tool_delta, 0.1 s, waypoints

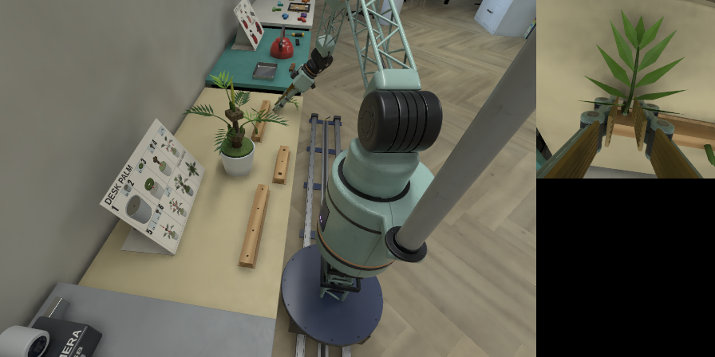R 77 824 1364, -59 81 3, -6 -1 -100, 23. Base. Camera 1583, 1 72 69, 100 -2 0

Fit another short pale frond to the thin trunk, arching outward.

R499500503501499500500 B500500500
